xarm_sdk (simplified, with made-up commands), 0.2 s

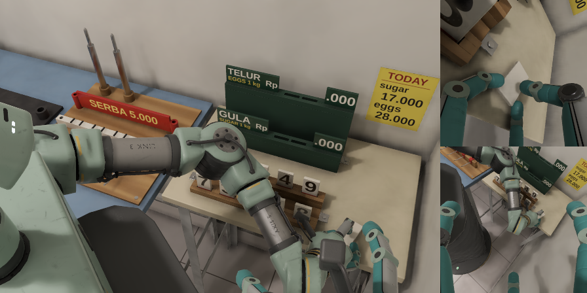R 298 -210 414, 32 68 -66, 79 -58 -21, 142, tips 0 -82 147, 71 41 147, -71 41 147. L 579 -51 19, 81 25 -53, 51 16 85, 30, tips 0 18 142, 24 -8 145, -24 -8 145. Base. Camera 131 -311 836, 33 59 -74, 84 -54 -5
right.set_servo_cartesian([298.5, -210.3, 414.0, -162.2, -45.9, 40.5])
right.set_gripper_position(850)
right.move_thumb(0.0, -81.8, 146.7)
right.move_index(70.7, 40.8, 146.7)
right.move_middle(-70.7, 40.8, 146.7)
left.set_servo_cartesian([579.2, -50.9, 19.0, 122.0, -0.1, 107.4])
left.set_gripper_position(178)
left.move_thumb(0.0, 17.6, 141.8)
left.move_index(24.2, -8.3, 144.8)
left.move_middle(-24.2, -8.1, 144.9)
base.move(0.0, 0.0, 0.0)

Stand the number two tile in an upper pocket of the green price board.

right.set_servo_cartesian([298.2, -210.2, 414.1, -162.3, -45.9, 40.6])
left.set_servo_cartesian([579.1, -50.5, 18.9, 122.0, -0.1, 107.4])
left.set_gripper_position(260)
left.move_thumb(0.0, 29.1, 146.7)
left.move_index(25.7, -15.2, 146.7)
left.move_middle(-25.8, -15.0, 146.7)
base.move(-0.2, 0.0, 0.0)
